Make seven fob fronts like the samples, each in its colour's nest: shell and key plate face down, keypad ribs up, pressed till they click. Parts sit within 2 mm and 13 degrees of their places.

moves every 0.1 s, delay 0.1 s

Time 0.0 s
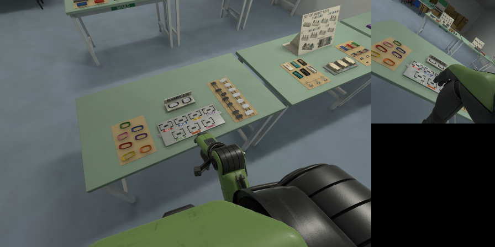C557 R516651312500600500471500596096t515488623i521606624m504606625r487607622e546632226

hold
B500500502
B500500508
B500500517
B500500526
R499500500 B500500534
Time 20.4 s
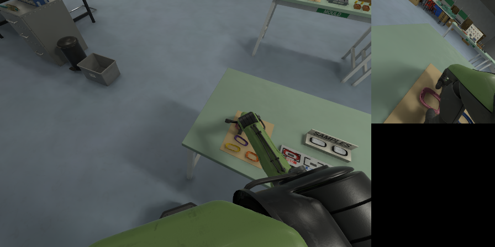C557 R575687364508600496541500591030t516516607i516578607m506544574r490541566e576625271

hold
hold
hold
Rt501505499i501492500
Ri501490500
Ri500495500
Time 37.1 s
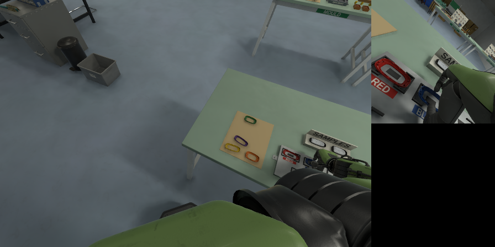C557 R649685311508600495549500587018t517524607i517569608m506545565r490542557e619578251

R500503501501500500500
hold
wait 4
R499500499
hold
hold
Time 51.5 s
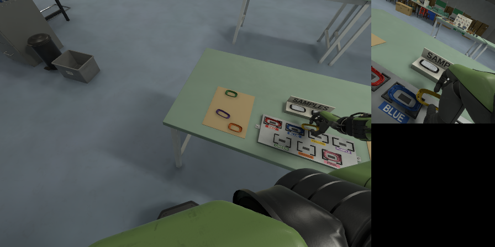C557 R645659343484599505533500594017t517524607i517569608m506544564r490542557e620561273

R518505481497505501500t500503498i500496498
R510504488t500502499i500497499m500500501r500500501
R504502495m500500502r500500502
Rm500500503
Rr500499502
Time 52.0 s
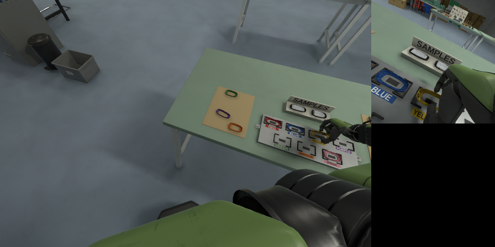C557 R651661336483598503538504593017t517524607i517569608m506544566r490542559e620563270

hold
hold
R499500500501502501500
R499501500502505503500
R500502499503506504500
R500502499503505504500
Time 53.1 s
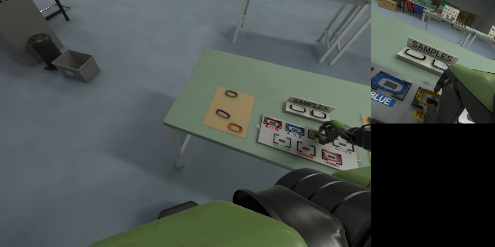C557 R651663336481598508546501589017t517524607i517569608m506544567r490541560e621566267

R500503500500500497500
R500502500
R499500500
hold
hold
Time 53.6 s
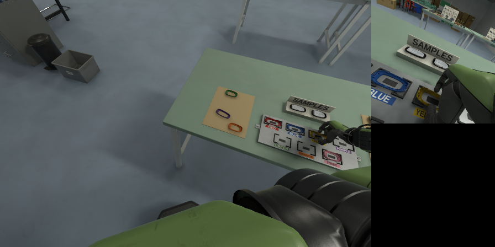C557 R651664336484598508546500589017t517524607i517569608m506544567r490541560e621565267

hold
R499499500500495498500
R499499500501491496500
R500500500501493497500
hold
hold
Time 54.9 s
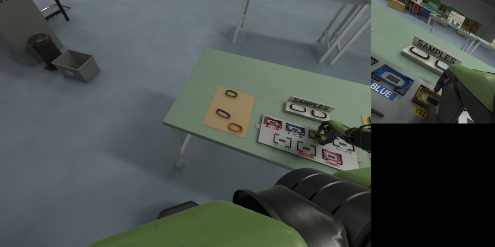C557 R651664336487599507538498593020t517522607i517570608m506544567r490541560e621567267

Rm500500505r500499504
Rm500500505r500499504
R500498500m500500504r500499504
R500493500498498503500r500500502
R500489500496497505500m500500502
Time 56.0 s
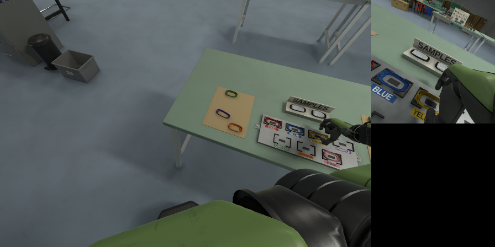C557 R651661336482598504535503593028t516517607i516576608m506544574r490540566e621564269

R499483500e500483500
R499476499e500477501
R499472498e500475502
R499471499500500500500e500475503
R499473499e500476502
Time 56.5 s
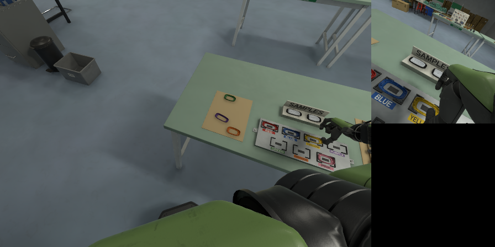C557 R651660337482598503535504594028t516517607i516576608m506544574r490540566e621565270

R499475499e500478500
R499478498e500479498
R498485498e500484497
hold
hold
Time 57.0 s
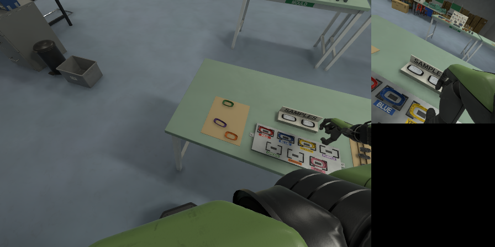C557 R651661336482598503535503594028t516517607i516576608m506544574r490540566e621564270

hold
hold
hold
R491505500501500500500t500499500i500502499
R482513501502500499500
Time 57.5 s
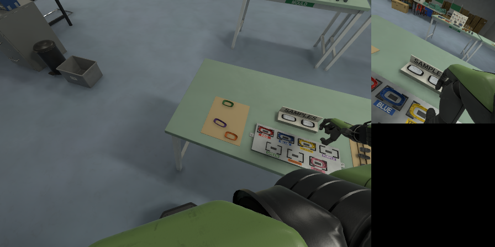C557 R651661336482598504535503594028t516517607i516576608m506544574r490540566e621564269

R473518502503500498500
R467520503504499498500t500499500
R462520503505499498500
R458519502505500498500
R456517502504501498500
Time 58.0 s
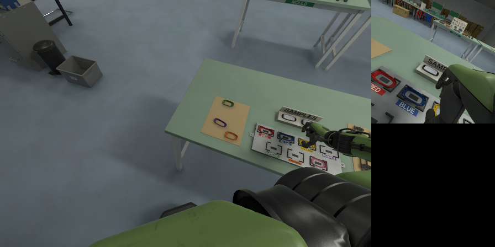C557 R634671338485598510534496594030t516516607i516578607m506544574r490540566e620570264

R455515502504501498500
R455514503503502497500
R455512504503502497500
R454509505502502498500
R454507506502503498500
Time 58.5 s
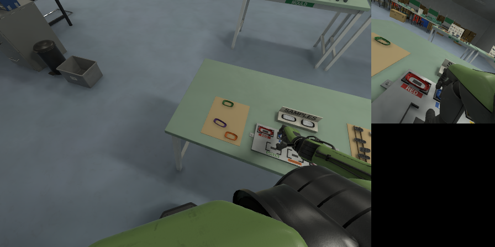C557 R610679340491598517537488592030t516516607i516578607m506544574r490540566e616586254

R453505507501503498500
R453503507500503499500
R452501508499503499500
R451501510497502499500
R451501511496502500500
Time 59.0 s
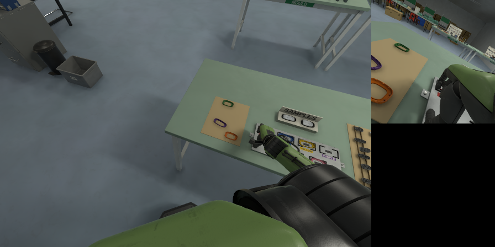C557 R585681344494598517542487590030t516516607i516578607m506544574r490540566e603606249

R452501511495501501500
R457502510495500501500
R464503509495500502500
R473505506495500502500
R481506503496500501500
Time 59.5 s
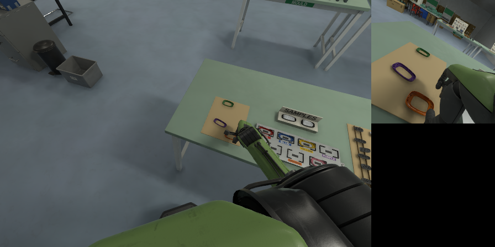C557 R563682350493599508543496590030t516516607i516578607m506544574r490540566e583624253

R490504501
R496501500499500500500
hold
hold
R500505500
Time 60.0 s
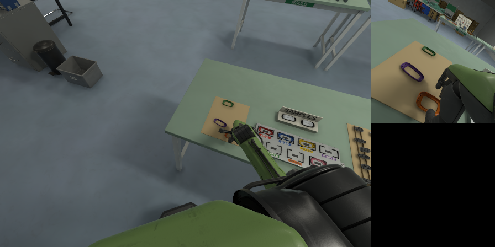C557 R559683350492600504543499590030t516516607i516578607m506544574r490540566e577627256

R500510499500500501500
R500510499
R500508500
R500505500
R500504500500500500500
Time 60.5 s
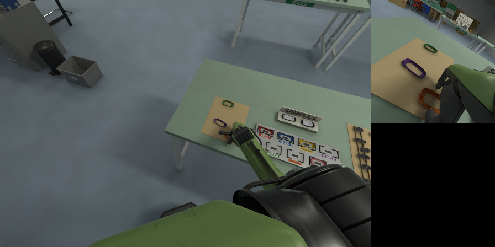C557 R559687350491599504543500590030t516516607i516578607m506544574r490540566e576627255

hold
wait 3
Rt500503499i500496500
Rt501509500i501492501
Rt500503500i500497500m500500499
Rt500502500i500498500m500499500
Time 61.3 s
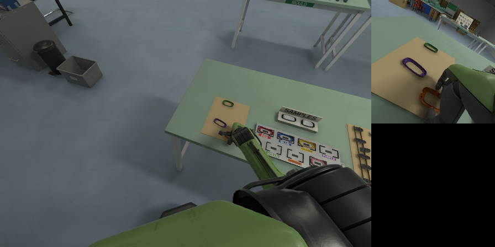C557 R559688350491599504543500590026t516519606i516575607m506544574r490540566e576627255

Rt500498500i500499500
Rt500501499i500496499m500500499r500500499
Ri501495499m500500497r500500497
Rt501504500i500498500m500501500r500500501
Rt500501500i500499500m500500501r500500501
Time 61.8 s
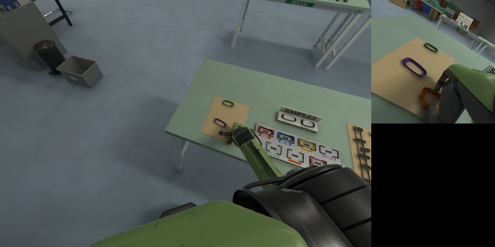C557 R559688350491599504543500590022t516520606i517571607m506544573r490540565e576627255

Rt500503499i500497499m500500499r500501499
R500500500m500500497r500500497
R500494500t501504499i501495499r500500497
R501487499501500499500m500500497r500500497
R508484497503501499500t500502499i500496499m500500497r500500497
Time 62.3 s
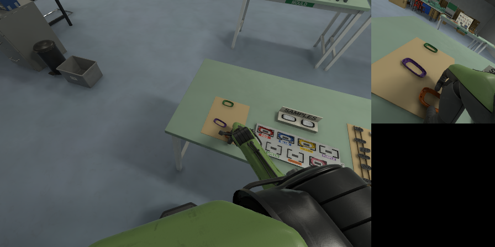C557 R559687350491600504543500590022t516521607i517572607m506544571r490540563e576627255

R516485495504501499500i500497499m500500497r500501498
R527488491505500499500
R536491487506500499500
R543496484505499499500
R545498483504498499500
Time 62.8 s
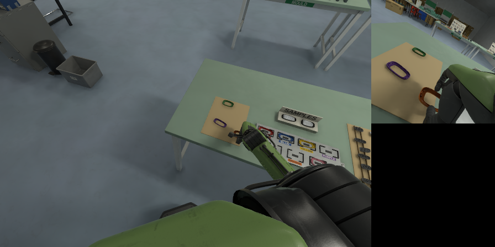C557 R570680346493599512544492590022t517521607i517572608m507544567r490541560e590619250

R547500484
R547500485500498500500
R548500486499498500500
R548500487498498501500
R549501487497498501500
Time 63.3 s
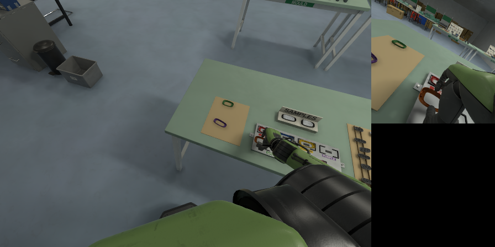C557 R595679338493599515540489591022t517521607i517572608m507544567r490541560e611596249

R549501487496498501500i501496499m500500501
R548500486495499501500t499502499m500501500
R546500484495500501500t499503499i501495498m500500499r500500499
R539502483495500502500r500501498
R531504482496501502500m500500498
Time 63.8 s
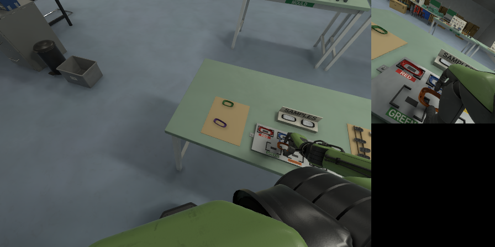C557 R621680330490599507538497592022t517521607i517572608m507544567r490541560e619578255

R522505483497502501500
R513505487498502501500t500502499i501496499
R506504492m500500501r500500501
Ri500496499m500500502r500499501
Rr500499502
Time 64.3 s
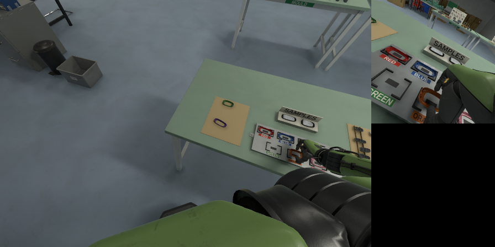C557 R631682322487599503540502592022t516521607i517572608m507544566r490542558e620577254

hold
hold
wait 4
R500502500500500499500
R500504499500500498500
R500505499501500498500
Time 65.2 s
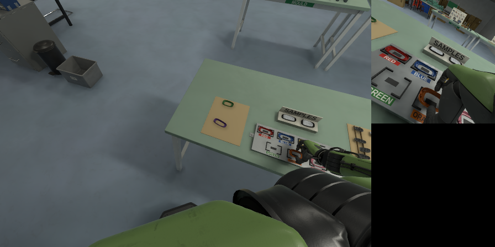C557 R631683322488599503540502592022t517521607i517572608m507544567r490541560e620577254

R500504500
R500504500501500500500
R499503500501500501500
hold
hold
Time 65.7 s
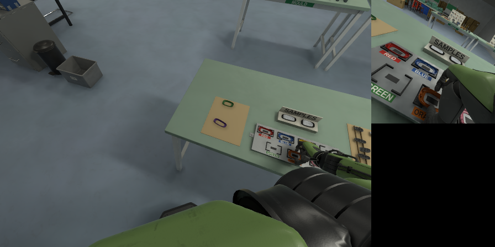C557 R631685322490599505540499592022t517521607i517572608m507544567r490541560e618581251

R500500500
hold
Rt500501499i501497499
Rt500501500i500499500
Rt500499500i500501500
Rt500497500i500502500
Rt499496500i499504500
Rt499495501i499506500m500500503r500499502
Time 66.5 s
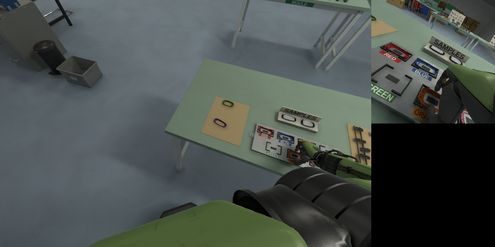C557 R631685322489599505540499592024t517520607i517573608m507544567r490541560e618581251

Rt499497500m500499505r500499504
Rm500499505r500499505
Rm500500504
Rr500500502
R500499500
R500493500498500500500
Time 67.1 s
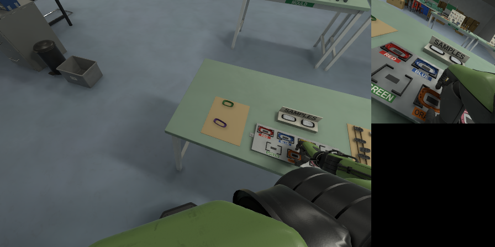C557 R631685322489599505540499592030t516516607i516578608m506544573r490540565e618581251

R500489501496500501500
R499491501
hold
hold
hold
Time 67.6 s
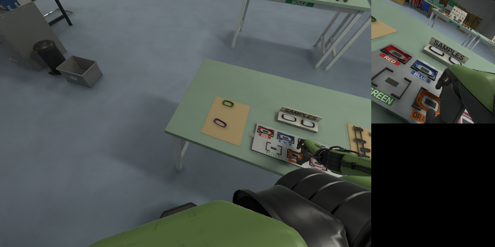C557 R631682322488599502540503592030t516516607i516578608m506544574r490540566e620575255

hold
hold
R493500506501500499500t500501500i500499500
R486499512502500497500t501504499i501496499m500500498r500500498
R478498517503500495500t500501500i500499500m500500501r500500501
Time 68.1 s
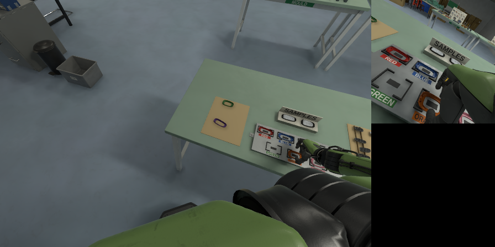C557 R629682323489599503540501592029t515517607i516578608m506544574r490540566e620576255

R473498519504500494500r500500501
R469498519504501494500
R467498519504502494500t500499500
R466498520504503495500
R465497521503504495500
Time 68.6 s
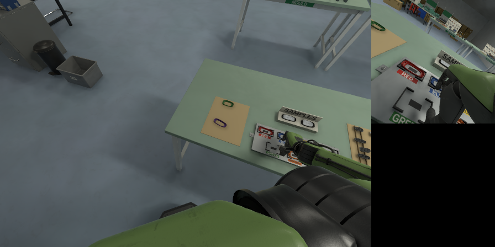C557 R615681334500600510542491590028t516517607i516577608m506544575r490540566e617585252

R465495522502504495500
R465494524500503495500
R465491525499503496500
R465488526498503497500
R465485528497503497500
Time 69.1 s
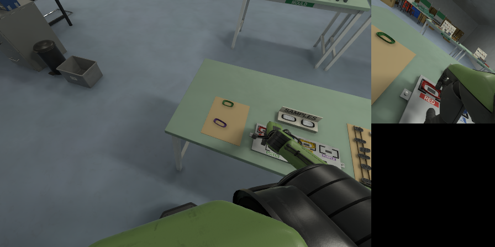C557 R597677346510599511547486587028t516517607i516577608m506544575r490540566e605604253

R464481529496503498500
R464477530495502499500
R465475530495501499500
R467473529494500500500
R469472527494499500500
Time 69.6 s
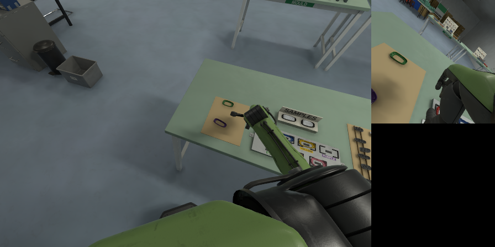C557 R578666362512599502550492587028t516517607i516577608m506544575r490540566e587619267

R474474522495498501500
R480479517496499501500
R489488509
hold
hold
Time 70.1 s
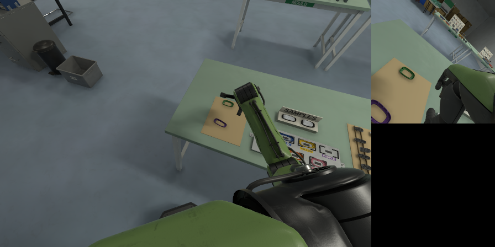C557 R568655370511599494548500588028t516517607i516577608m506544575r490540566e574621282

hold
hold
hold
R500504500e500505500
R500511500e500512500
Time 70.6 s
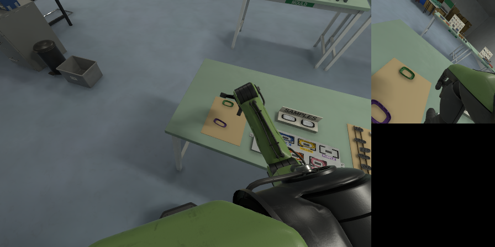C557 R568655370511599495548499588028t516517607i516577608m506544575r490540566e574621282

R500518500e500519500
R499524500e499522500
R499529500e499524499
R499527500e499523499
R500523500e500522500
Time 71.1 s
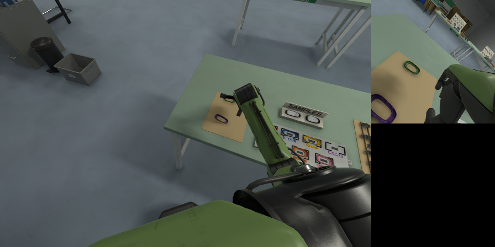C557 R568657370510599495548500588028t516517607i516577608m506544575r490540566e574620282

R500523500e500522500
R499523500e500522500
R499523500e499522500
R499519500e500522501
R500513500e500519502
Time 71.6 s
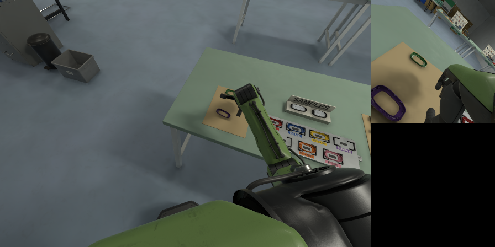C557 R568657370510599495548500588028t516517607i516577608m506544575r490540566e574620281

R500506501
R500501500
hold
hold
R500501500
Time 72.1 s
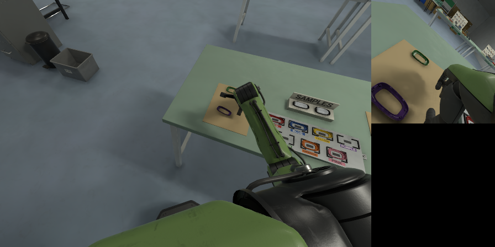C557 R568655370511599495548499588028t516517607i516577608m506544575r490540566e574621282

R499500500
R493495500501501502500
R485489500503503504500
R478485500505504507500
R474483500506505509500
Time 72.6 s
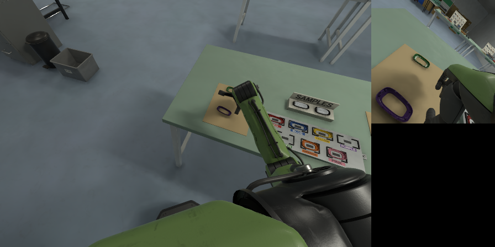C557 R563652371506600498550499586028t516517607i516577608m506544575r490540566e573622282

R472482499506505510500
R472481499506505510500
R475483499505505509500
R480487499504504508500
R489493499
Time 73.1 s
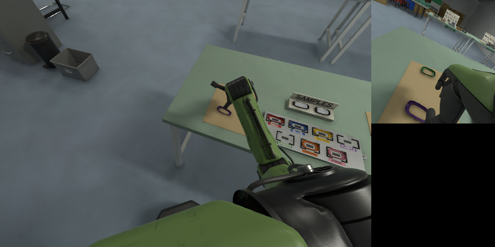C557 R549643371490599508559499581028t516517607i516577608m506544575r490540566e568624283

R496498500
hold
hold
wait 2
R500502499
R500509500e501509499
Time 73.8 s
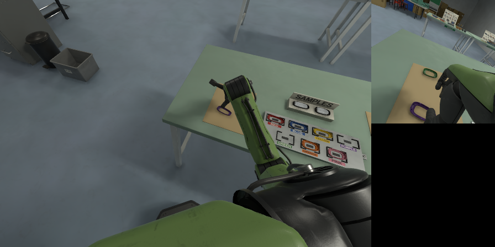C557 R547641371487599510559500581028t516517607i516577608m506544575r490540566e566624283

R500518500e500518499
R500524500e500523499
R499525500e500523498
R499522500e500522499
R499516500e500520501
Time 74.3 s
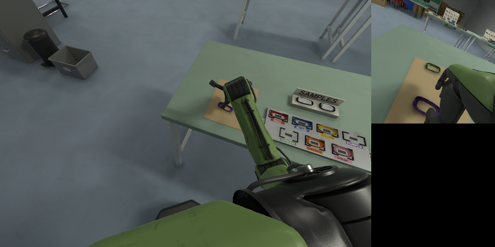C557 R547643371487599510559500581028t516517607i516577608m506544575r490540566e566624283

R500508500e500511501
R500502500
hold
hold
hold
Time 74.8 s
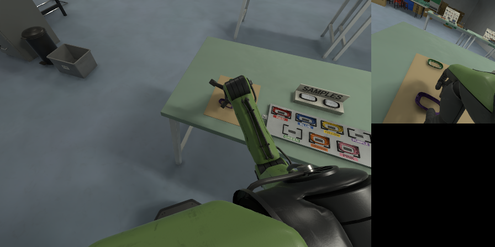C557 R547641371487599510559500581028t516517607i516577608m506544575r490540566e566624283

R500506500500500501500
R500510499
R500510499
R500508500501500501500
R500506500
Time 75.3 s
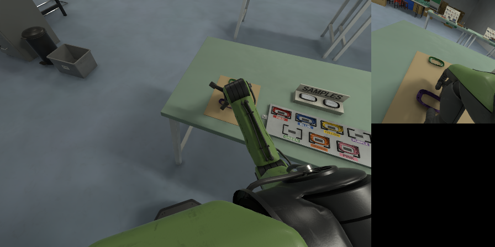C557 R547645370487599510559500581028t516517607i516577608m506544575r490540566e566625282

R500504500
hold
hold
hold
Rt501508500i501491500
Rt501507500i500497499
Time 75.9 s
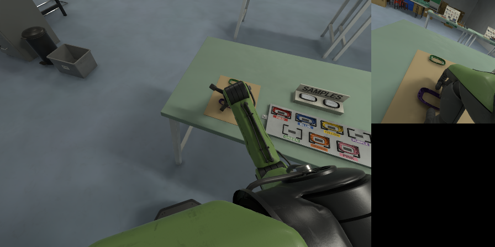C557 R547647370486598510559500581028t516517607i516577608m506544575r490540566e567625281

Rt501503500i501497499m500500498r500500498
Rt501503500i501495500m500499500r500500499
Rt501506500i501495501r500500501
Rm500500501r500500501
Rt500498499i500499499
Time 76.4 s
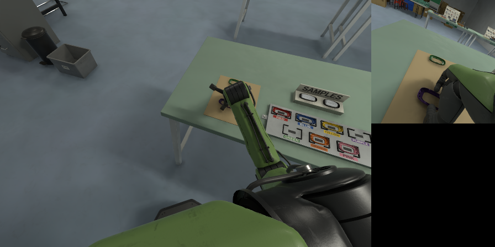C557 R547646371486598511559500581017t517524607i517570608m506543574r490540566e567625281

Rt499500498i500496498m500500498r500500499
Rt500501498i501495498m500500497r500500497
Rt500503499i500496499m500500497
R499497500t500504499m500500497r500500497
R499490500m500500497r500500497
